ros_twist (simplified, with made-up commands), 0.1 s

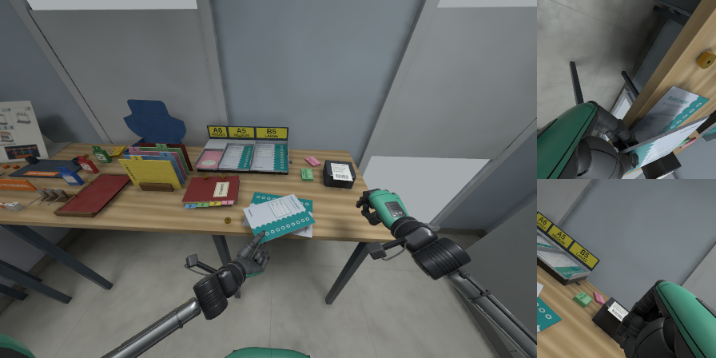R 475 -250 995, 62 11 -78, 77 13 63, 0, tips 21 44 80, 17 47 124, 6 44 75, -10 40 66, -22 39 60. L 413 41 907, 86 -49 16, -14 7 99, 0, tips 15 -38 125, 24 -52 125, 6 -53 125, -10 -41 56, -22 -42 51. Base. Head 3 38. Camera 104 4 1405, 76 4 -65, 5 -100 0

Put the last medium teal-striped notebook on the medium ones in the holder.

right_twist: {linear: {x: 0.000, y: 0.000, z: 0.000}, angular: {x: 0.00, y: 0.00, z: 0.00}}
right_gripper: {position: 0.000}
right_thumb: {thumb_x: 0.000, thumb_y: 0.000, thumb_z: 0.000}
right_index: {index_x: 0.000, index_y: 0.000, index_z: 0.000}
right_middle: {middle_x: 0.000, middle_y: 0.000, middle_z: 0.000}
right_ring: {ring_x: 0.000, ring_y: 0.000, ring_z: 0.000}
right_little: {little_x: 0.000, little_y: 0.000, little_z: 0.000}
left_twist: {linear: {x: 0.041, y: 0.118, z: 0.061}, angular: {x: 0.03, y: -0.04, z: 0.61}}
left_gripper: {position: 0.000}
left_thumb: {thumb_x: 0.000, thumb_y: 0.000, thumb_z: 0.000}
left_index: {index_x: 0.000, index_y: 0.000, index_z: 0.000}
left_middle: {middle_x: 0.000, middle_y: 0.000, middle_z: 0.000}
left_ring: {ring_x: 0.000, ring_y: 0.000, ring_z: 0.000}
left_little: {little_x: 0.000, little_y: 0.000, little_z: 0.000}
cmd_vel: {linear: {x: 0.000, y: 0.000}, angular: {z: 0.00}}
head: {pan: 0.00, tilt: 0.00}
